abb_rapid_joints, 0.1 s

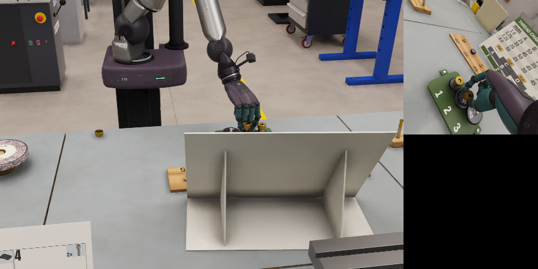R joints -70 35 -28 117 -35 -6 56, 402 339 61, 0 0 -100, 85 52 1, 1, tips 2 36 124, 30 58 125, 6 45 68, -10 42 60, -21 41 55. Torso joints 715. Base. Camera 1657 86 699, -88 8 -47, 9 100 0
MoveAbsJ [-70.0,35.0,-27.9,117.3,-34.8,-6.1,56.1], vmax, fine, tool0;
g_MoveTo 1.1;
Set_thumb [1.9,35.5,123.9];
Set_index [29.6,58.2,124.7];
Set_middle [6.5,44.9,68.0];
Set_ring [-9.7,41.8,60.2];
Set_little [-21.5,40.6,55.1];
Set_torso [715.3];
Set_base [0.0,0.0,0.0];

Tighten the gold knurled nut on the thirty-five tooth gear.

g_MoveTo 0.6;
Set_thumb [13.8,43.5,122.9];
Set_index [22.6,46.2,120.7];
Set_middle [6.5,44.9,68.3];
Set_ring [-9.7,41.8,60.9];
Set_little [-20.9,40.8,54.8];
